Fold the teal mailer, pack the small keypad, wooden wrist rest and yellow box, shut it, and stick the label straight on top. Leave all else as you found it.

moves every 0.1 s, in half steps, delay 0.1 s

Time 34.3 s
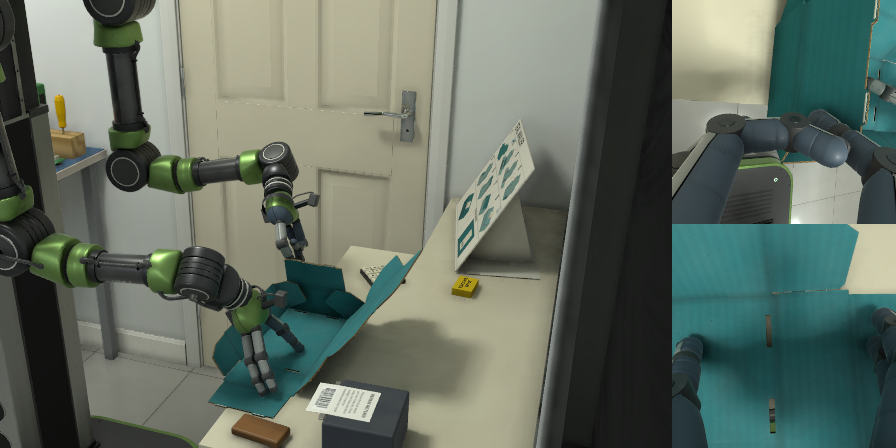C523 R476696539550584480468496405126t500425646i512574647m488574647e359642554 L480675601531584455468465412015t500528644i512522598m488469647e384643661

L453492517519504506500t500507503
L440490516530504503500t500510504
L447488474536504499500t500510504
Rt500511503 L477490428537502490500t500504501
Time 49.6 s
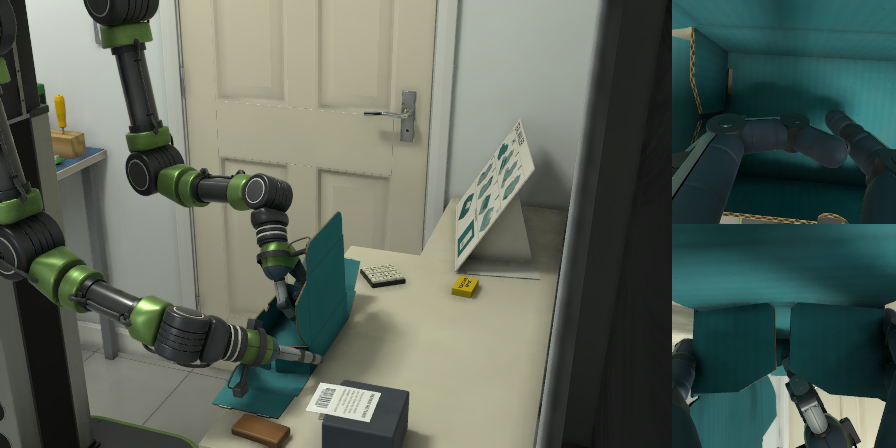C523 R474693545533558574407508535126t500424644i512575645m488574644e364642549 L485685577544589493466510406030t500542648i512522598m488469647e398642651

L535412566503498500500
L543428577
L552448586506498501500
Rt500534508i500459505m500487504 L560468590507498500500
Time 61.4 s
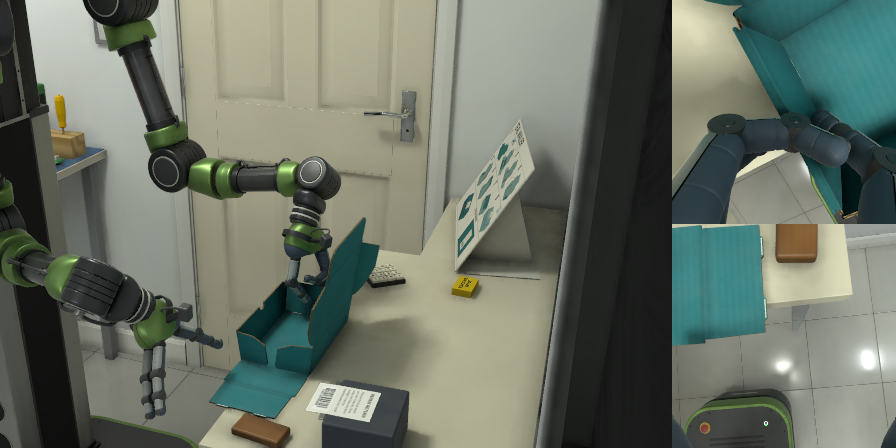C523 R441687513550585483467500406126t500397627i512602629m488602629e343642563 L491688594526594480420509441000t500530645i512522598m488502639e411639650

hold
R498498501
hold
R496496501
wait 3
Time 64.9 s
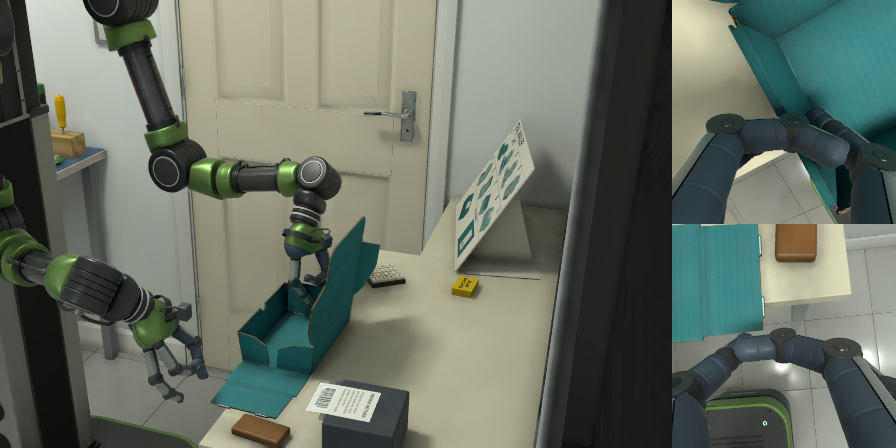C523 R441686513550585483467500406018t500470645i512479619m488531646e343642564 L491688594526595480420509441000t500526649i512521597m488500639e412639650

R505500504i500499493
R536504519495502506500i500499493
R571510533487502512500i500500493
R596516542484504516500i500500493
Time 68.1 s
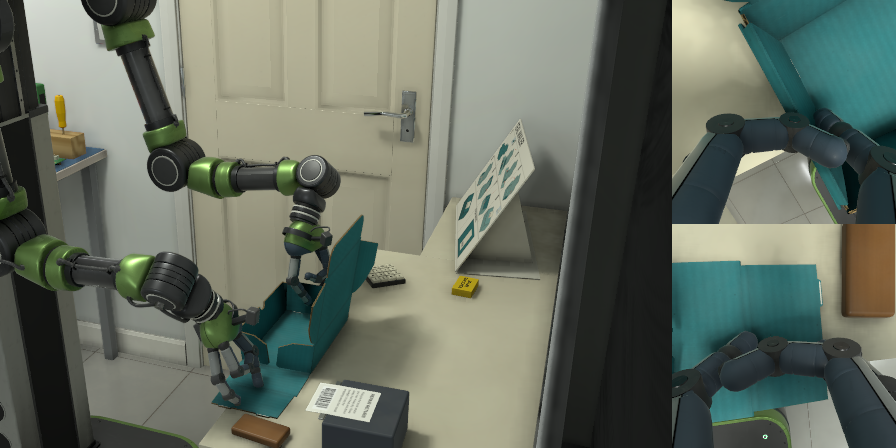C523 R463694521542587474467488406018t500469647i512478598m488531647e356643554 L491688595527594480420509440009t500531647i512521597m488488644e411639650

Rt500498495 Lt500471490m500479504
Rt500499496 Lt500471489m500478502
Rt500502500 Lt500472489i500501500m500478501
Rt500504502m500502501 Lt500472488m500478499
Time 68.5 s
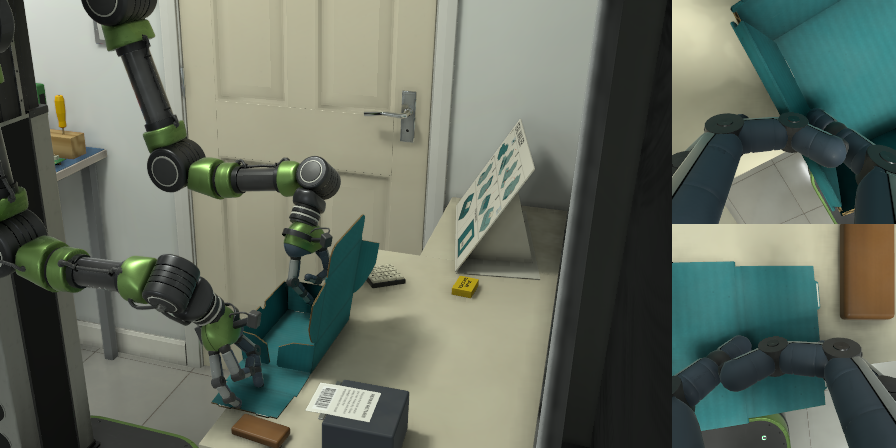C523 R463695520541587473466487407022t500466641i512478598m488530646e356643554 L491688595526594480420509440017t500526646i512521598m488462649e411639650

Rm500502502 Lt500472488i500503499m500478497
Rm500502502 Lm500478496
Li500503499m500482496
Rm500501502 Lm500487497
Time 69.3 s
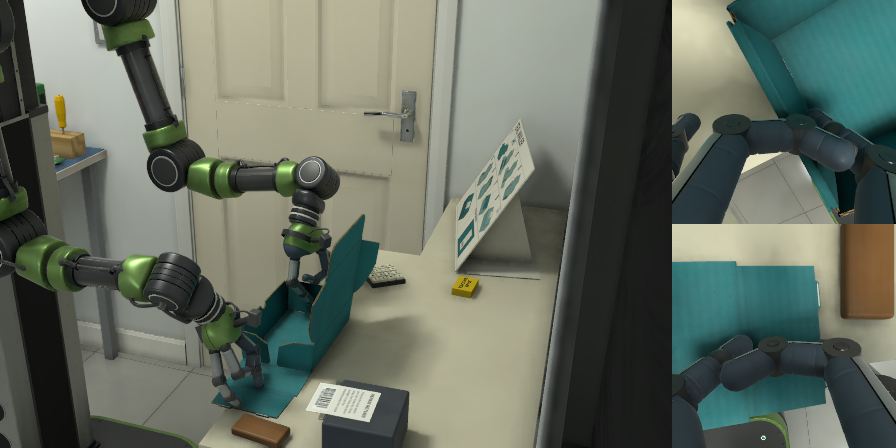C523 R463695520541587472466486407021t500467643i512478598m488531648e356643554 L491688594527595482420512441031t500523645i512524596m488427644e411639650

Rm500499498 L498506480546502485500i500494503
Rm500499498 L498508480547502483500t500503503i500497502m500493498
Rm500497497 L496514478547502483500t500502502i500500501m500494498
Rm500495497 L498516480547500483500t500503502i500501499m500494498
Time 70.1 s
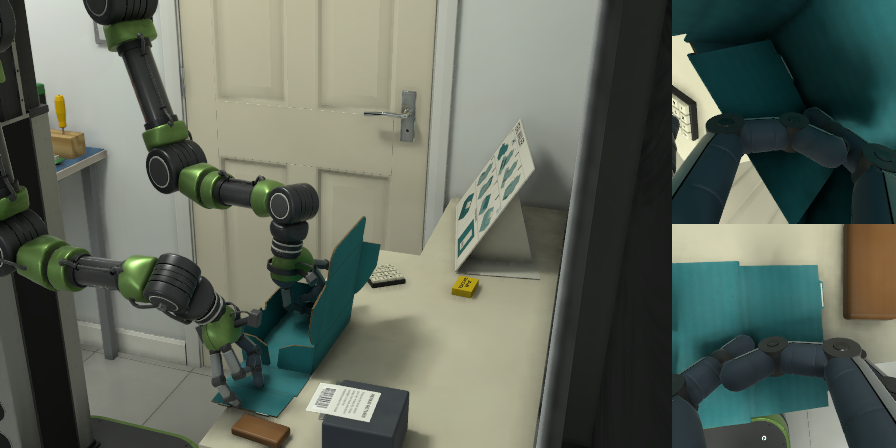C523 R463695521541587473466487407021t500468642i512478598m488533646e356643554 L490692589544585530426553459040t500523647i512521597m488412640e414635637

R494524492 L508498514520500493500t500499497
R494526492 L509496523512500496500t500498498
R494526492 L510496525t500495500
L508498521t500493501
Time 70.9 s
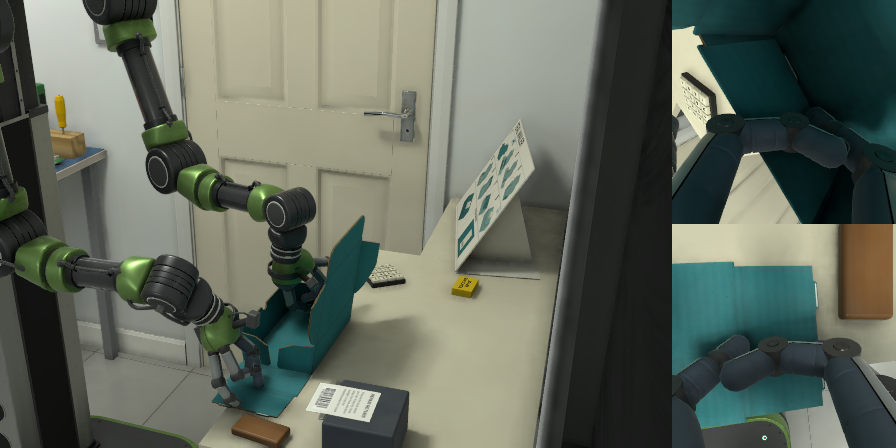C523 R463695520541587474466488407022t500464643i512478598m488529647e356643554 L491691592546581537427558464042t500525648i512521597m488412640e414635635

R498526504 L507508517463500514500t500481493
R498526504 L507506517462500515500t500486493
L507508517462500515500t500491494
L507508517468500511500t500497494i500499504
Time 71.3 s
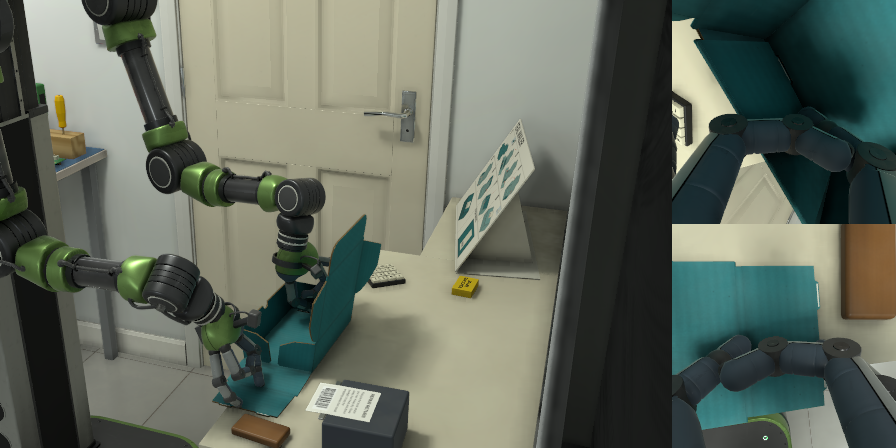C523 R463695520541587473466488407022t500466642i512478598m488530647e356643554 L491692593540590518423543453034t500519646i512523595m488412640e413636640

Lt500499494i500497507
L504510516491498504500t500500495i500495512
Lt500499498i500493514
Lt500498502i500493514
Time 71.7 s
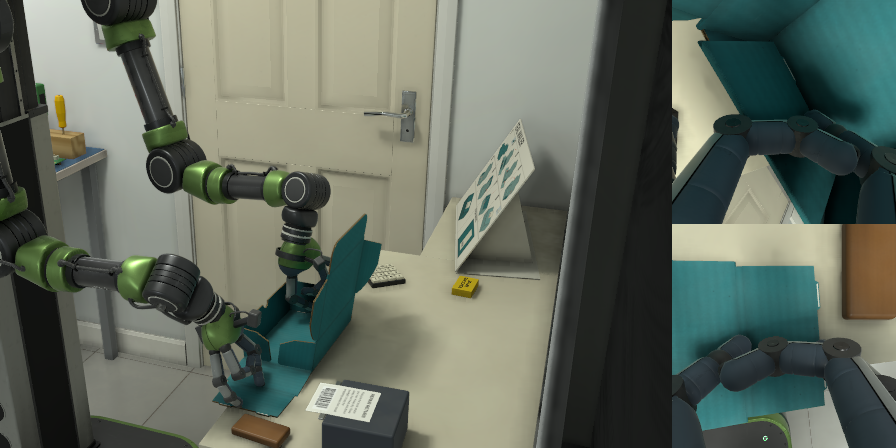C523 R463695520541587473466488407022t500466642i512478598m488530647e356643554 L492691592537592509422536449038t500523642i512525594m488412640e413637643

hold
Lt500495503i500495502m500506504
Lt500484499i500492501m500511505
Lt500476492i500491502m500516507
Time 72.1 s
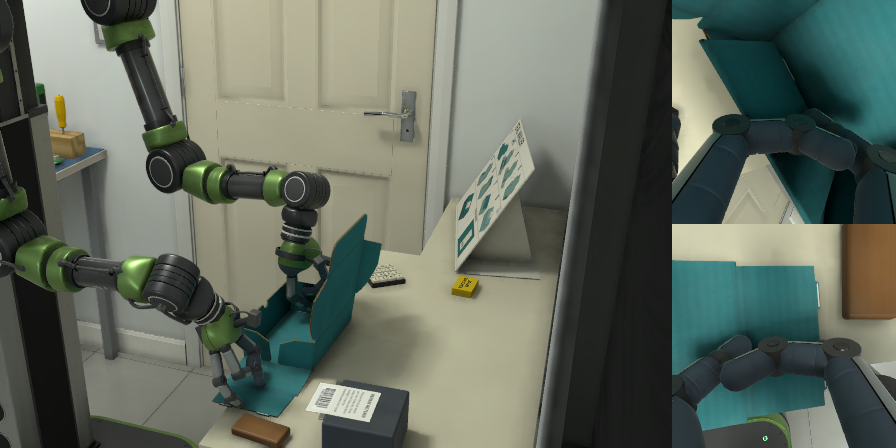C523 R463695521541587473466488407021t500466642i512478598m488530647e356643554 L492691593537592509422536449036t500522645i512524594m488415642e413637643

Lt500477490m500522509
Li500493512m500522507
Li500494513m500523505
Li500495513m500523504
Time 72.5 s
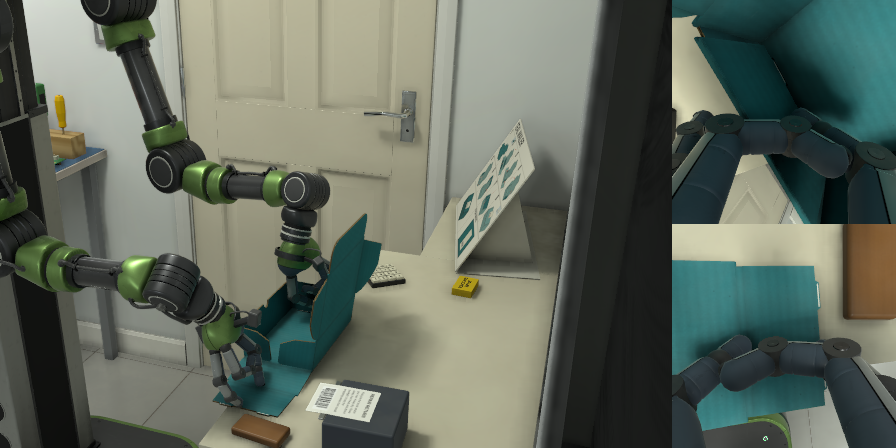C523 R464695521542587473466488407022t500466643i512478598m488530647e356643554 L491691592537593509422536449016t500513643i512520593m488439651e413637643

Li500496511m500523502
Li500498510m500523500
Li500499508m500523498
Li500500508m500523497
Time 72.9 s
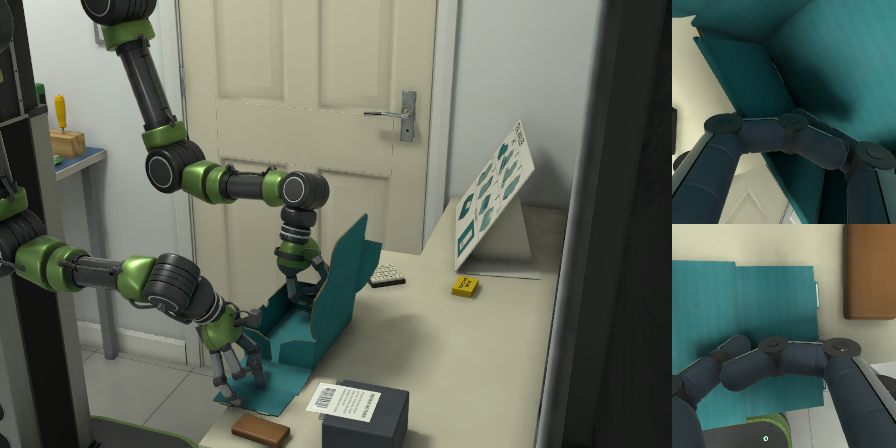C523 R464695521542587473466488407022t500465643i512478598m488530647e356643554 L491691593537592509422536449000t500511643i512521597m488467653e413637644

Lm500522495
Li500499507m500521494
hold
hold
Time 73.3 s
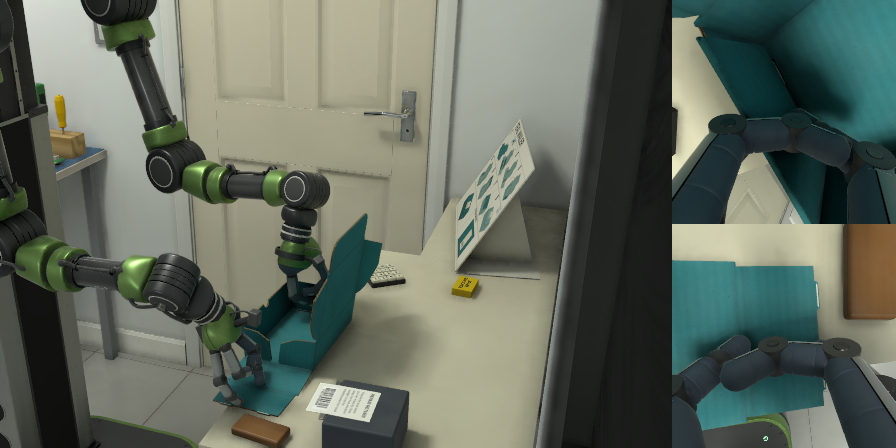C523 R464695521542587473466488407022t500465643i512478598m488530647e356643554 L491691593537592509422536449000t500511643i512523599m488492648e413637644

R490508497 L506510515489498505500i500497498m500519490
R482482496495500504500 L505506514475500510500i500496497m500519490
R454466491502500499500 L505500514464500516500i500495498
R417460483509500491500m500506500 L501496512456500517500i500494503
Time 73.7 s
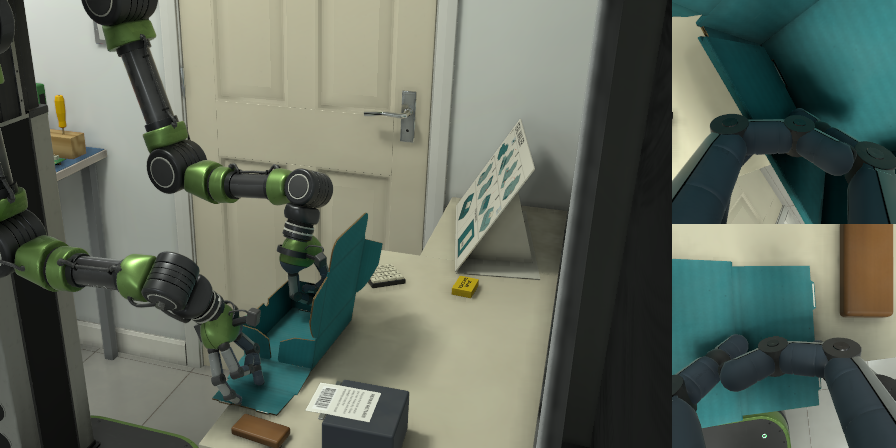C523 R462694520541587473466487407018t500466644i512478598m488523646e355643554 L492691593534594503421530447000t500511643i512522592m488494647e413638645

R388482477513500483500t500502500m500510501 L497492507453498517500i500495509
R379516471512500479500 L497488502451498518500t500488494i500495513m500519490
R402554480506500471500t500501501 L497496500462500515500
R439586494496498464500t500502501 L499512498
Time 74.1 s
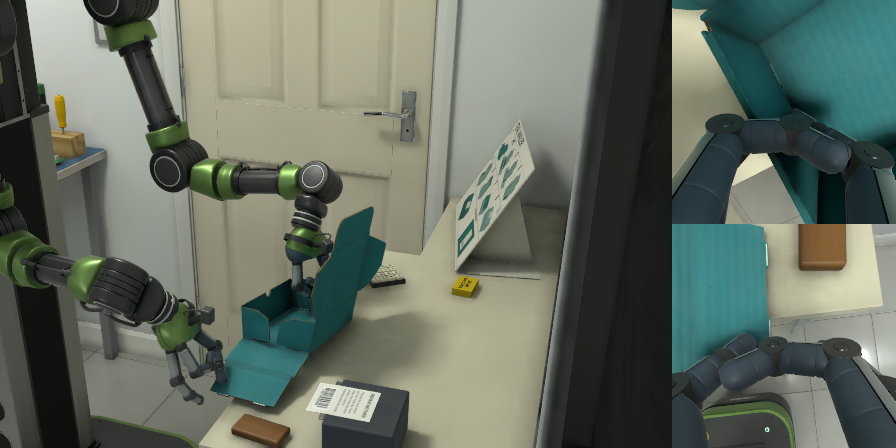C523 R445692516549585479465497406018t500470644i512478598m488531646e344643561 L492690594525594479419508442000t500508641i512521595m488491649e412638649

R470584507491500467500 L499528498488500504500
R489554508t500501500 L499538498i500502502
Rt500501500 L497542500i500504503
L499532498i500504498
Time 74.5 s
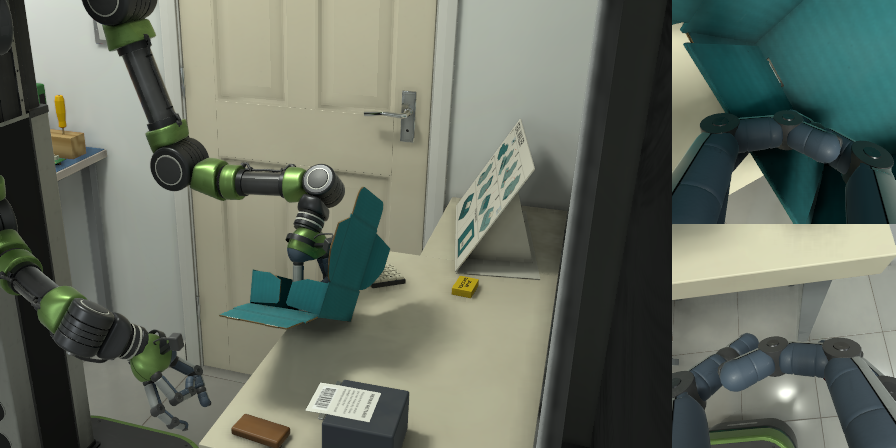C523 R440704517563574477465500406016t500472644i512478598m488531646e337641569 L492692594523593472419502441000t500506639i512520600m488490648e413638651

R502502499 Li500501498
hold
Li500499499
hold
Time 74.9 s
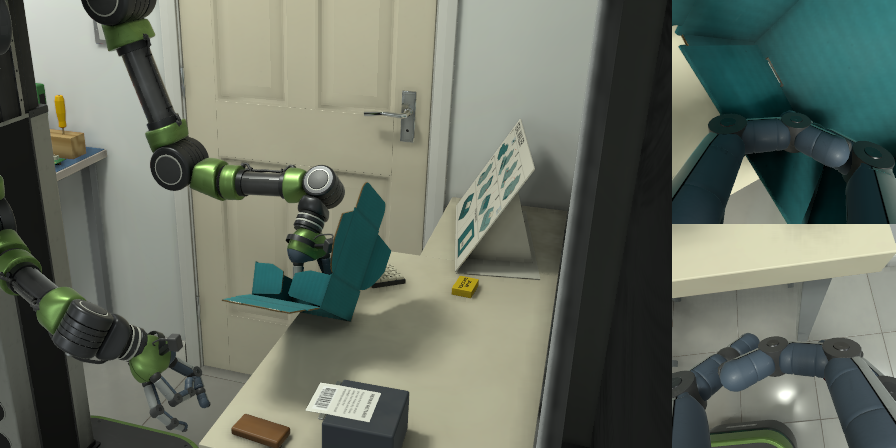C523 R440704517563574477465500406016t500472644i512478598m488531646e337641569 L492692594523593471419502441000t500505638i512522598m488489648e413638651

hold
hold
hold
R503502498
R506504498
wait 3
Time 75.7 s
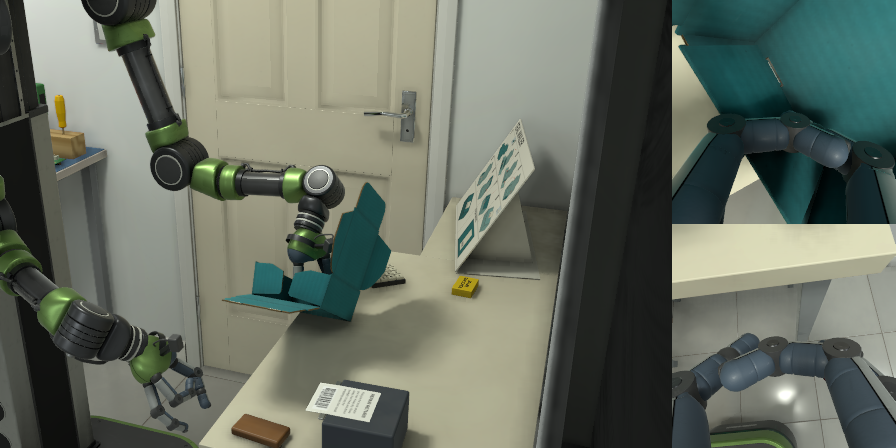C523 R440704517563574477465500406016t500472644i512478598m488531646e337641568 L492692594523593471419502441000t500504637i512522598m488489648e413638651

R500468507504496509500 L499512498504500499500
R497434517507492520500 L496500498508500497500
R503402528509492526500 L493498497518500494500
R508390536509496526500 L489498495527498490500
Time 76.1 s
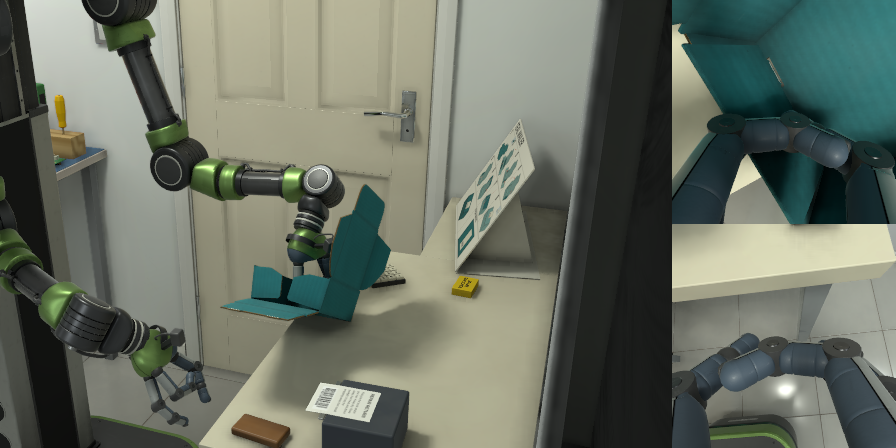C523 R440700518560577479467500406016t500472644i512478598m488531646e337641568 L492692594524593473419503441000t500506639i512522598m488490648e413638650

R521390549508498521500 L487500495538498488500
R533398563504498516500 L482502496541498485500
R548414574502496513500 L483502497543498484500
R566430578498490511500 L485502496543498484500
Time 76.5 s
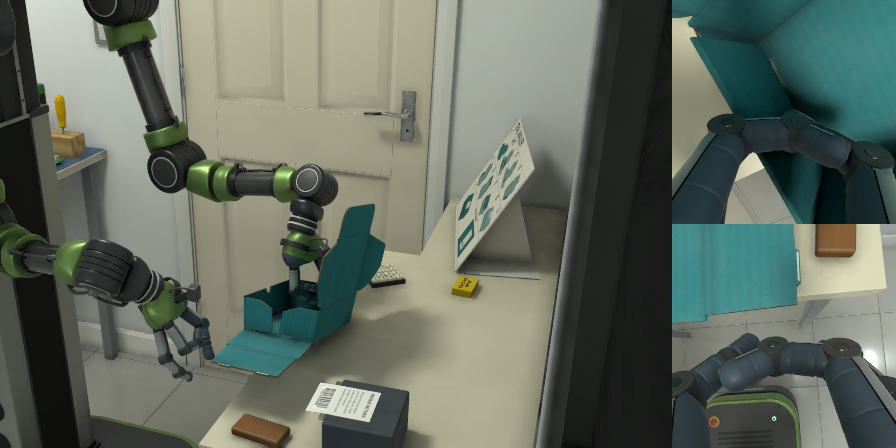C523 R443682525549586484469500405016t500472644i512478598m488531646e338642564 L491691593530595491421519442000t500507640i512522598m488491648e411638648

R585452577494482509500 L487504495543498484500
R598472575491476509500 L488504494541498485500i500499500
R607488573490472510500 L489506495535498487500
R609496572489470508500 L489506498527498490500
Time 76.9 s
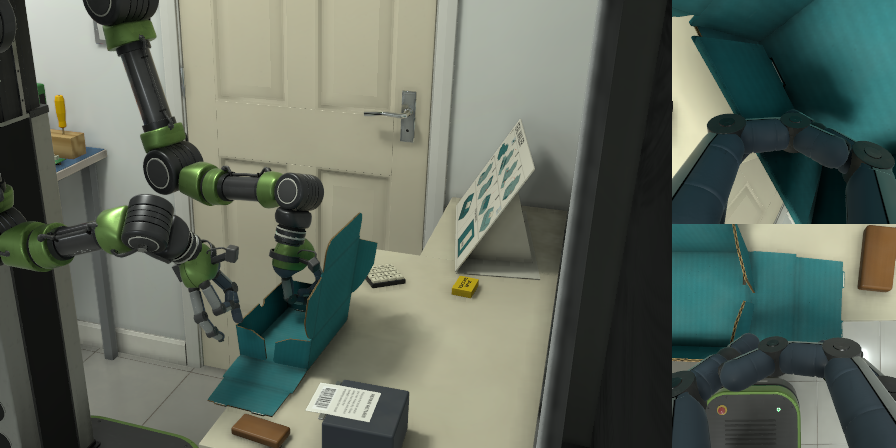C523 R456672538545588485477495403016t500472644i512478598m488531646e348643557 L489692592538591514424540449000t500507640i512522597m488491648e410638643

R606508572489470508500 L492508499516498496500
R595522567489472508500 L494508502t500493497i500501500m500523488
R569554551492480506500 Lm500524488
R539584534
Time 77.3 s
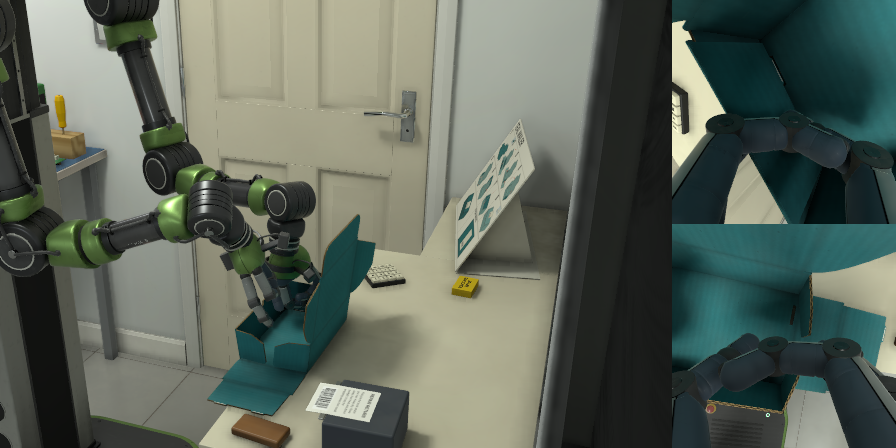C523 R475673550542590486495487401016t500472644i512478598m488531646e367641554 L488692592542587526427549453000t500506639i512521597m488489649e411637641

R516602518
R504602509
R499588506500498500500
R498568504
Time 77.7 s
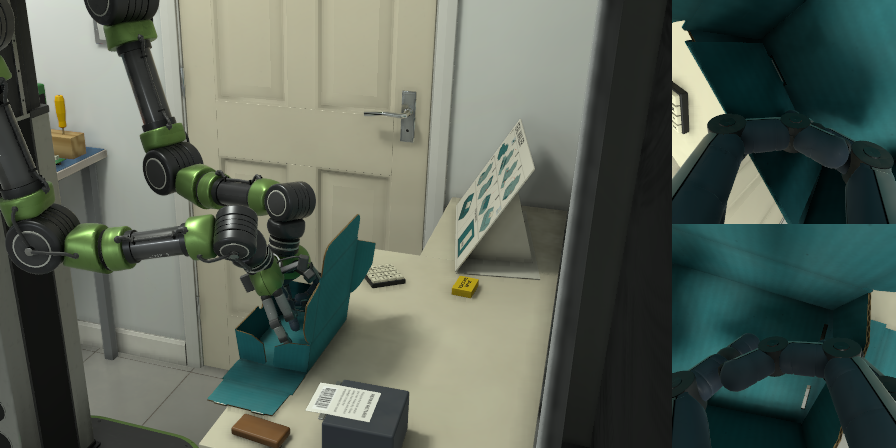C523 R480689555541590486499485401016t500472644i512478598m488531646e371641554 L488692592542587526427549453000t500505639i512522597m488489649e411637641

R498540501
R497524500
Rt500499502
Rt500500502 L497506502503500500500
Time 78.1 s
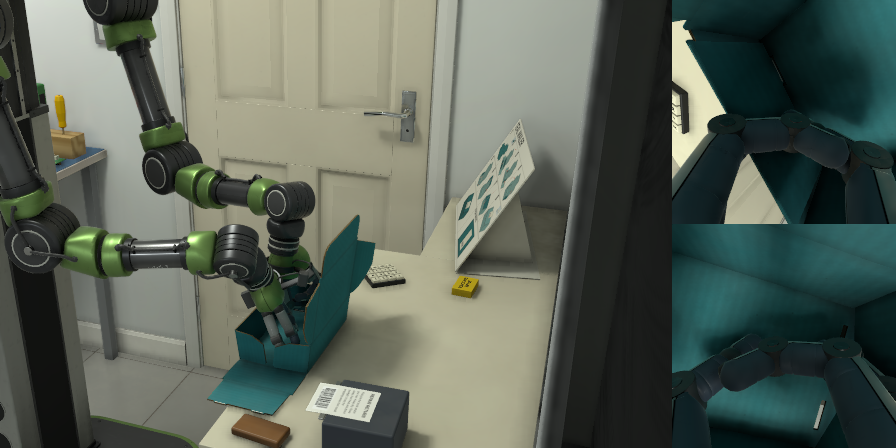C523 R480695556542590488500486401012t500476642i512478598m488531646e371641554 L488692592542587526427549453000t500506639i512522597m488489649e411637640

Rt500500501
hold
hold
R495522494m500500501 L496502505485500506500
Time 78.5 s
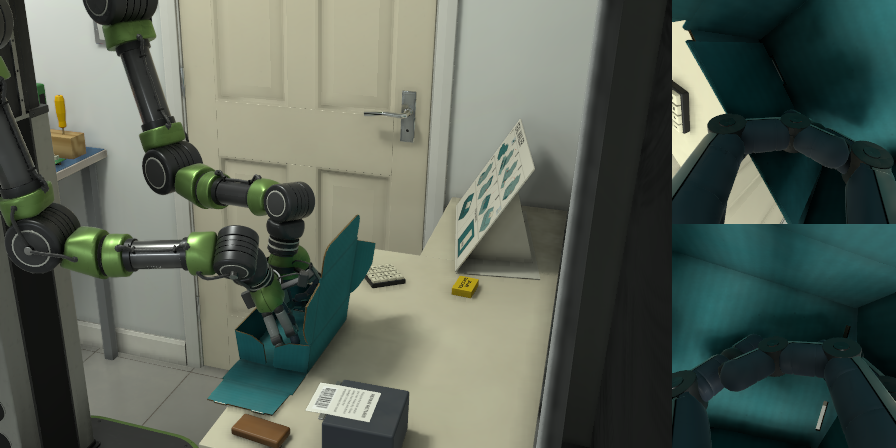C523 R480695556542590488501487401011t500477642i512478598m488531646e371641554 L488692592542587526427550453000t500506639i512522597m488489649e411637640

R496526495m500499501 L497500507471500511500
Rm500499502 L499498508460500516500
L499496506458502518500
R497526492 L499494506456502517500
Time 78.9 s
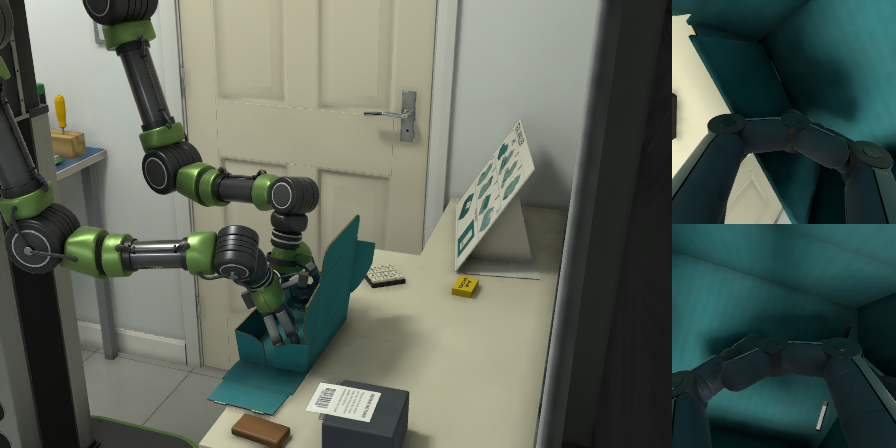C523 R480695556542590488500486401011t500477642i512478598m488531646e371641554 L488692592538591514425540447000t500506640i512522597m488490648e410638643

L499494506456500517500i500498502
L501496504454500518500i500496505
L502496506454500518500i500493509
L502496506452500519500i500493511
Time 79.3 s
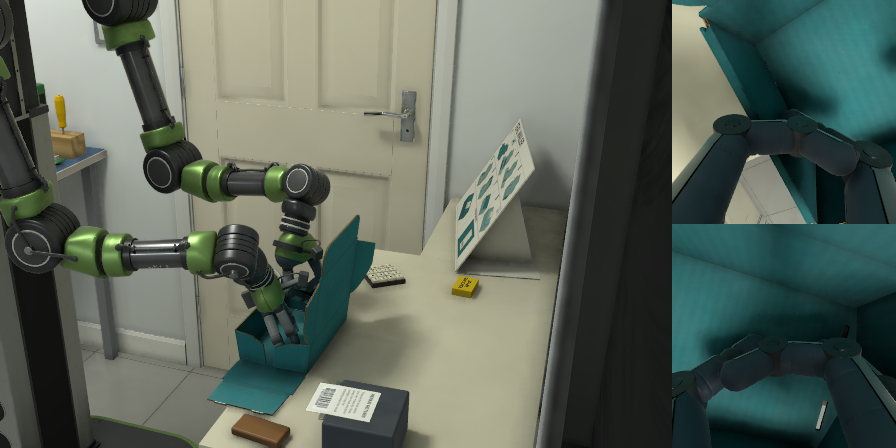C523 R480695556542590487500486401011t500477642i512478598m488531647e371641554 L488691592529595491422519441000t500507641i512524593m488489649e410639648

L502498506454500518500t500491495i500493513
L502510503465500513500i500493515m499526487
L500524500
R497528492498500501500 L499536498
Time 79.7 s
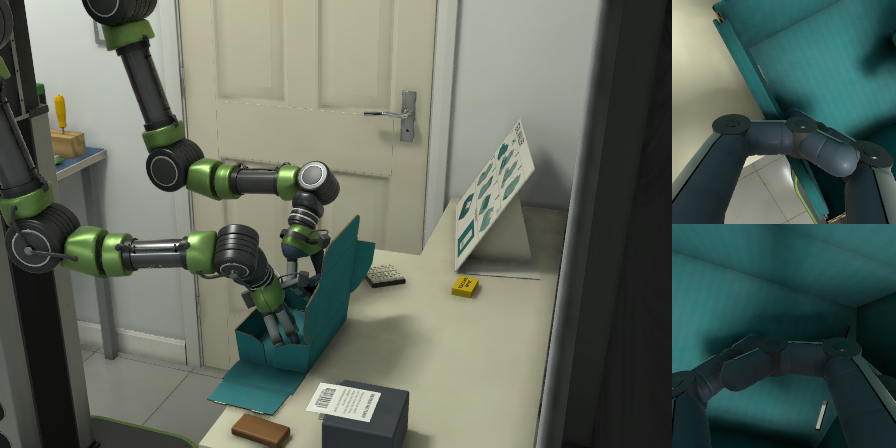C523 R480695556542590487500486401011t500477642i512478598m488531647e371641554 L488690593521593468421497439000t500508642i512524593m488488649e410639652

L499548498
L499548498i500495509
R498528494 Li500492513
L496546498i500493515
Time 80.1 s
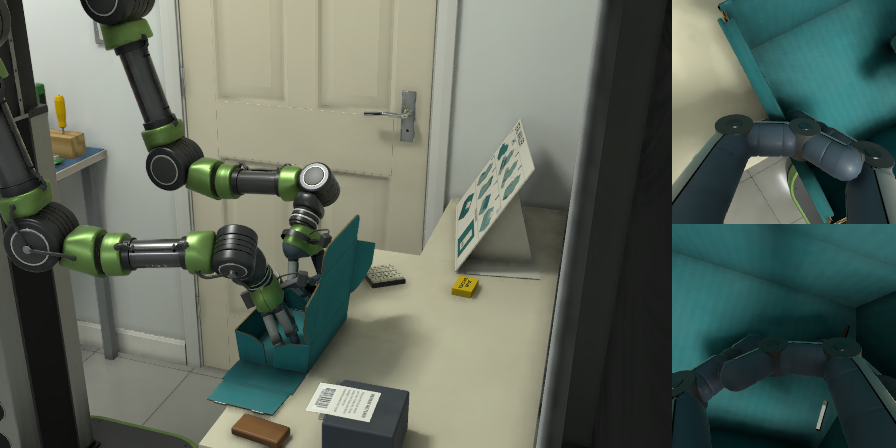C523 R480695556543589487500485401011t500477642i512478598m488531647e372640554 L489690593521592466421496439000t500509642i512525590m488489648e411639652

Li500493515
hold
hold
Lt500508506m500501498
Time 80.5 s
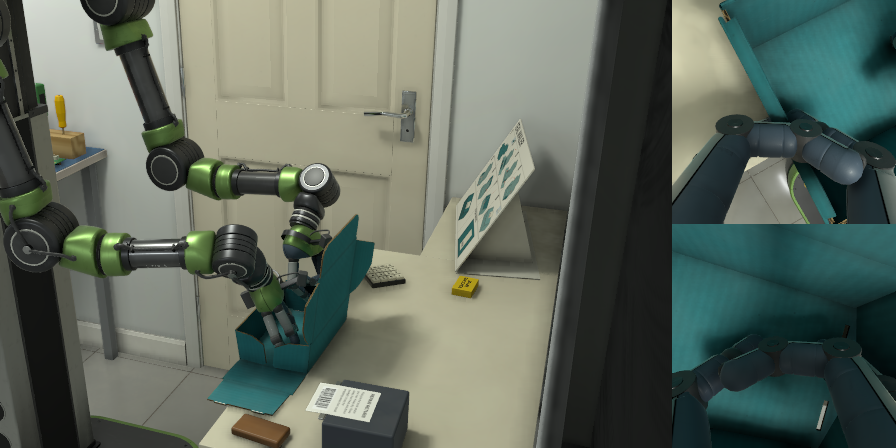C523 R480695556543589487500485401011t500477642i512478598m488531647e372641554 L489691593521592466421495439000t500510642i512525589m488490647e411639652

Lm500501497
Lt500508506m500501497
L495542496498500504500t500503502i500493515m500503498
Lt500498499m500505500
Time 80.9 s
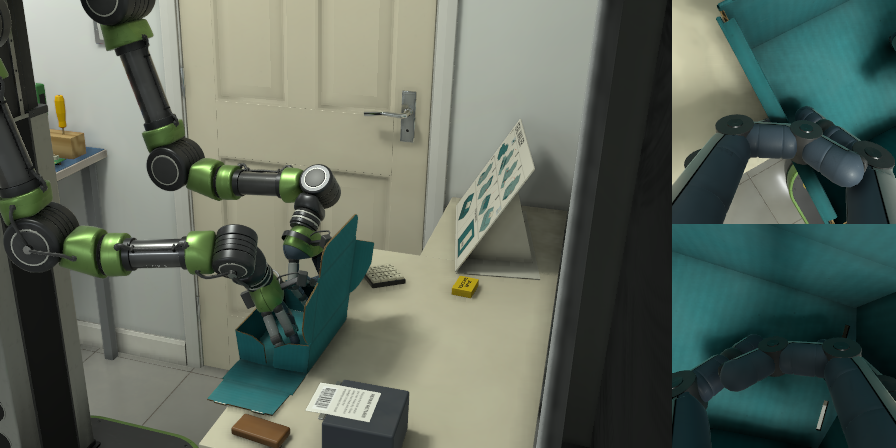C523 R480695556543589487500485401011t500477642i512478598m488531647e371641554 L489691593521591465421494439000t500518648i512525588m488488645e411639652

Lt500496497m500507501
hold
Lt500497499i500496513m500503501
Li500494515m500504500
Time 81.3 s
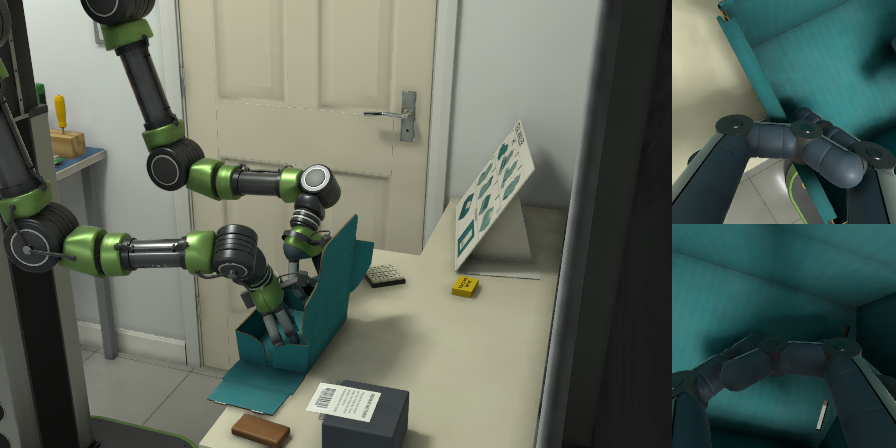C523 R480695556543589487500485401011t500477642i512478598m488531647e372641554 L489691593521591465421494439000t500515646i512524587m488489647e411639652

Lt500499500m500505500
Lm500507500
Lm500508499
Lm500509499
hold
L496540498501502502500
L497542500506502501500
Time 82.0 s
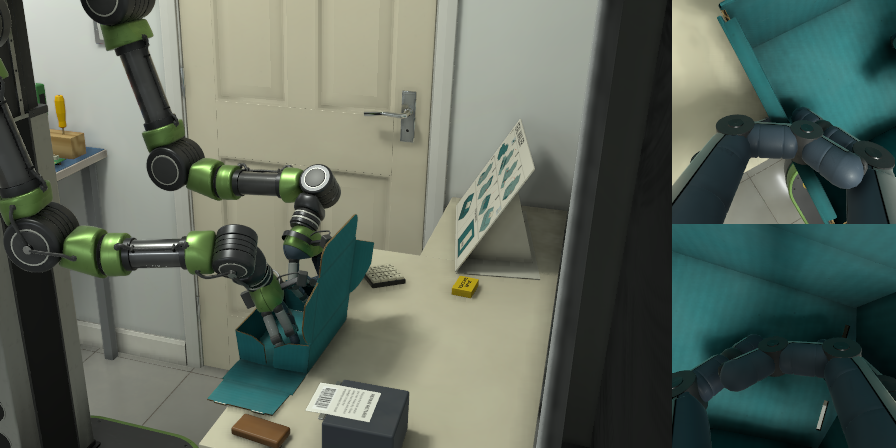C523 R480695556543589487500485401011t500477642i512478598m488531647e372641554 L489691593521592465421495439000t500515646i512524587m488489647e411639652

L497544500509500499500
L497544502512500499500
L497544502512500499500
L497546502510500500500
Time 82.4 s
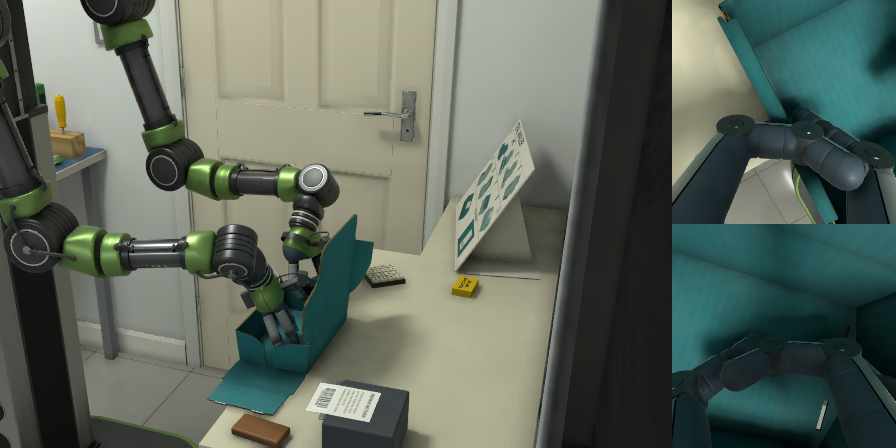C523 R480695556543589487500485401011t500477642i512478598m488531647e372641554 L489691593523593470421500439000t500515646i512524586m488492647e411639651

Li500494515m500497499
L497546502504500502500m500494499
Lm500492499
Li500494515m500494500
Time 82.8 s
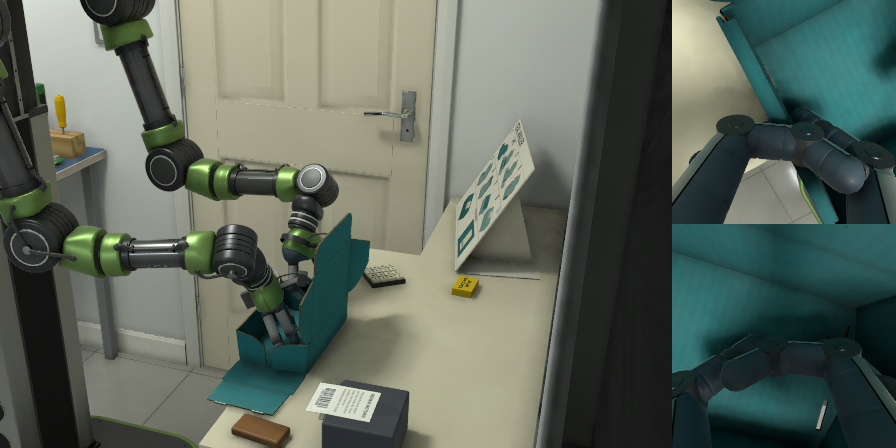C523 R480695556543589487500485401011t500477642i512478598m488531647e372641554 L489692594524593473421503439000t500515646i512524585m488489646e411639651

Lm500500501
Lm500503501
Li500494515m500504501
Lm500503500
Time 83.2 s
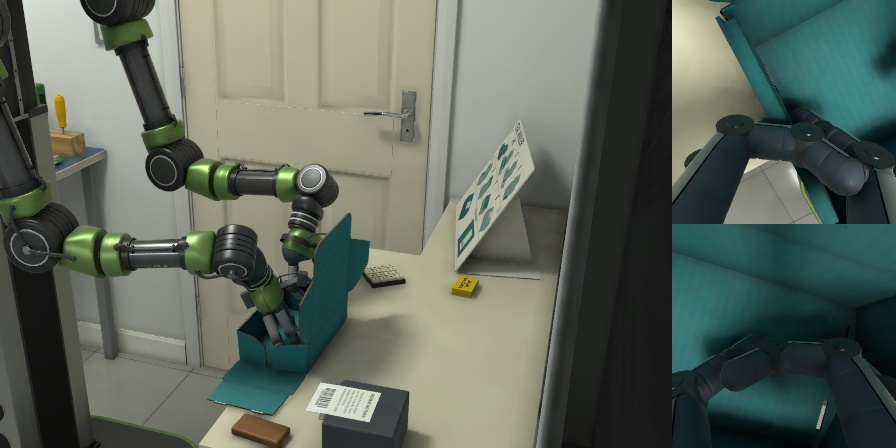C523 R480695556543589487500485401011t500477642i512478598m488531647e372641554 L489692594524593473421503439000t500515646i512523584m488488647e411639651

R497524492 L496542501m500502500
R497502492 L496534501i500495515
R497474492 L496526501
R497434492m500501499 L497524502i500495515
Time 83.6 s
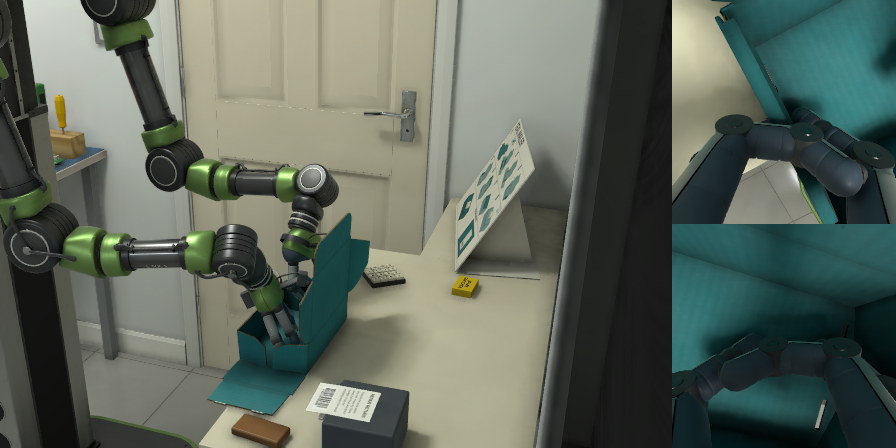C523 R480695556542590487500485401011t500476643i512478598m488530648e371641554 L489692594524593473421503439000t500515646i512522583m488490647e411639651

R499394491m500501498
R487380485502504499500m500501499
R469390471502508496500 Li500495515
R441430449505516494500
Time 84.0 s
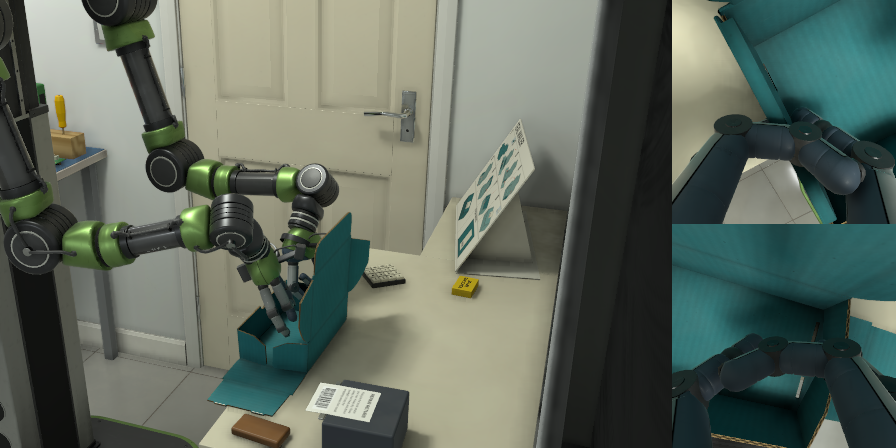C523 R479678554542590487499486401012t500476643i512478598m488531646e371641554 L489692594523594474421502439000t500515646i512522584m488490647e410639651

R416470427507524490500
R398498416509528489500
R393508412511530487500
R394512414511530487500
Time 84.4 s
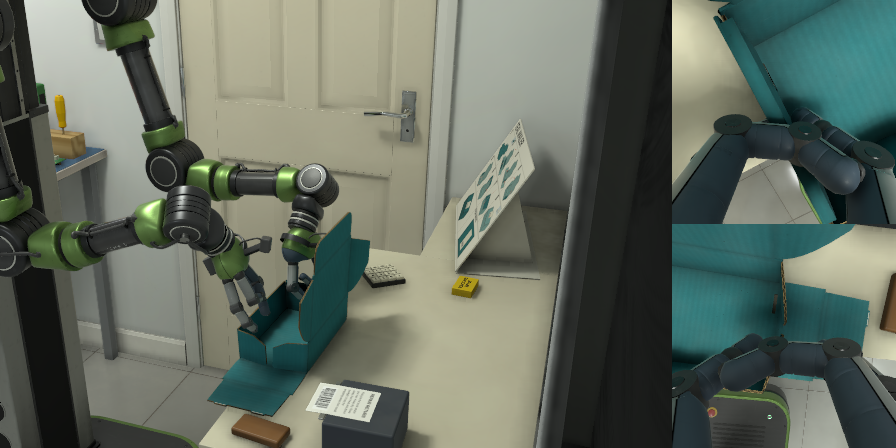C523 R464672541546588485485491402012t500476643i512478598m488531647e359643554 L489692594523594473421502439000t500515646i512522584m488490647e410639651

R397516414511530487500 Li500495515
R406534417507526490500
R417556419505520494500
R436582425502512496500
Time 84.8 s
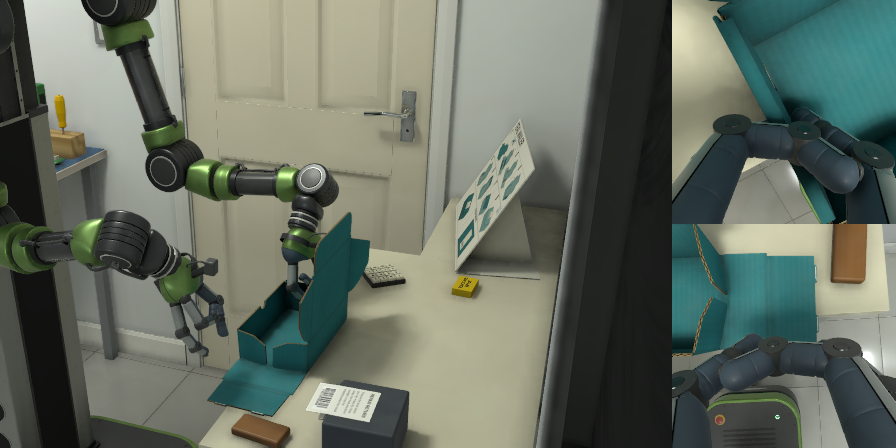C523 R447676527549585483469499405012t500476643i512478598m488531647e342642561 L489692594523594473421502439000t500514646i512521585m488490647e410639651

R454600432499506496500 Li500495515
R470612455495502489500
R482614476492500479500
R501602494488500469500
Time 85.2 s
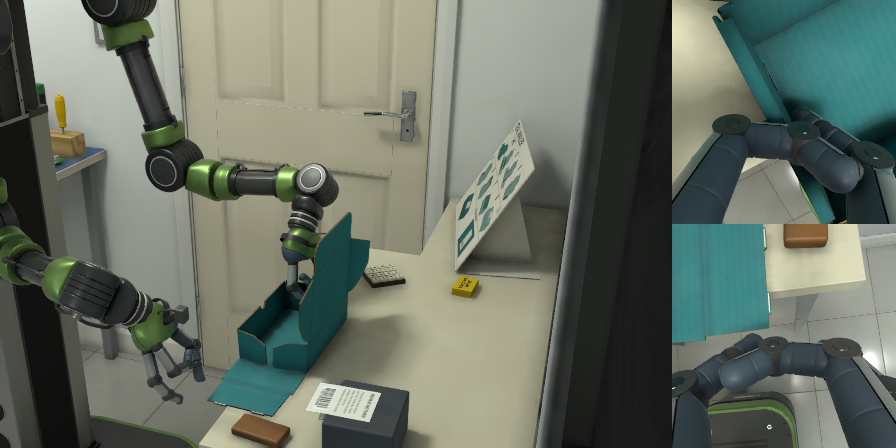C523 R439692516553583481466501406012t500476643i512478598m488531647e339642566 L489692594523594474421503439000t500514646i512521585m488490647e410639651

R518578502486502463500
R530532501489502464500
R535488497498502470500
R528452497512500479500
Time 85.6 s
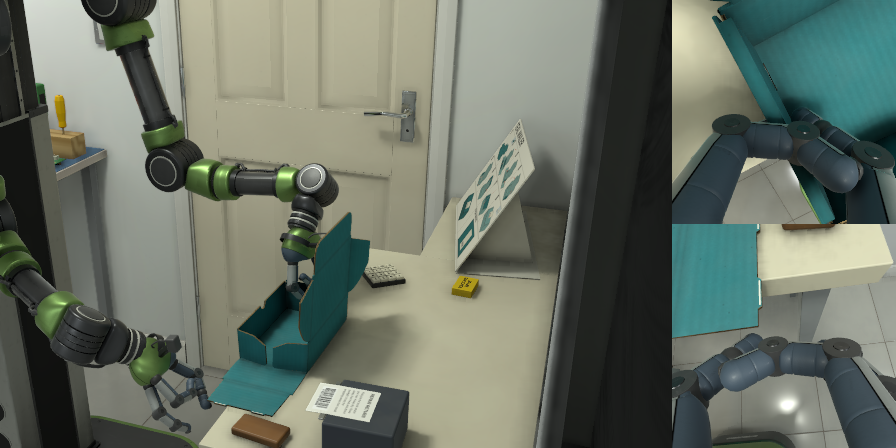C523 R442703516569569476465502406012t500476643i512478598m488531647e337641569 L489692594524594474421503439000t500514646i512521585m488490647e410639651

R521436505528500487500
R519430513540498494500
R521432522546496499500 Li500494515
R528434532545492505500 L498526501m500501499
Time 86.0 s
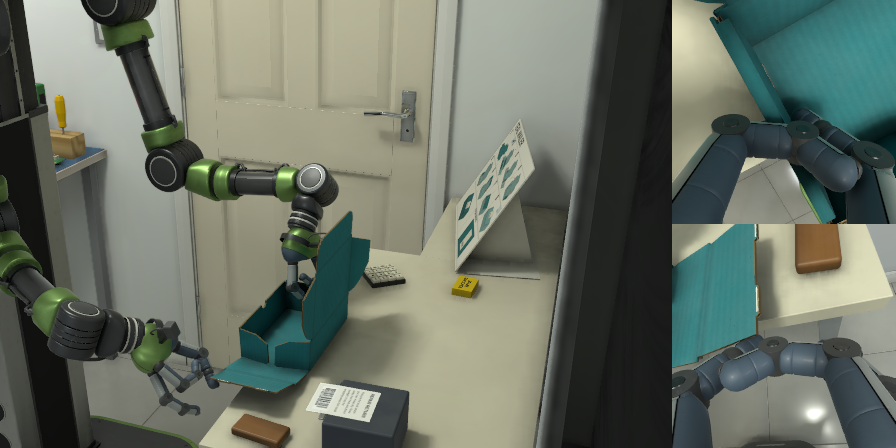C523 R445692517574566487466519408011t500477643i512478598m488531647e339641568 L489692594524594474421503439000t500514646i512521585m488490647e410639651

R537434538540488511500 Lm500502499
R548440537524480520500 Lm500503499
R561448533510472527500 Li500494515
R570458536501466529500 Lm500504499
